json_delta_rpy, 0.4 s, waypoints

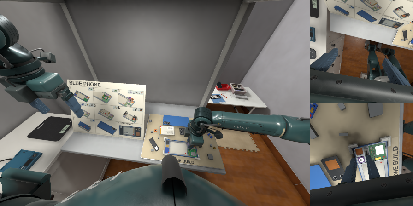R 379 -137 30, 0 0 -100, -100 0 0, 25. L 290 324 306, 1 0 -100, 0 -100 1, 110. Base. Camera 112 10 541, 73 9 -68, 13 -99 0

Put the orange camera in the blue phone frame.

{"right": {"position": {"x": -0.1, "y": 0.0, "z": 4.9}}, "left": {"position": {"x": -0.1, "y": 0.0, "z": 0.2}}, "base": {"forward": -0.1, "left": 0.0, "turn_left": 0.0}}
